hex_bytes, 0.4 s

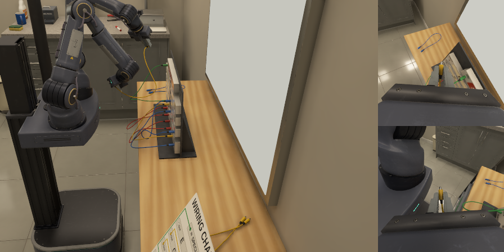R -354 706 1577, -49 61 63, 72 -13 68, 11. L -197 553 1760, 34 80 49, 90 -14 -40, 11. Base. Camera 950, 2 51 86, 100 -4 0

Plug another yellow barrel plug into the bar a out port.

7FF804801800800800FF3803801805800800800FFF7D9978801
